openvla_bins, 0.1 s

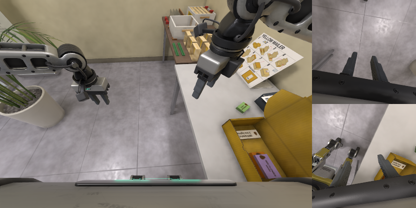R 150 -49 330, 0 58 81, 77 -52 37, 66. L -241 -11 475, 0 58 81, -100 0 0, 34. Base. Head 0 54. Camera 541, 0 -59 -81

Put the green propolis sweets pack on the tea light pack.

128 128 128 128 128 128 153 128 128 128 128 128 128 78 146 128 122 128 128
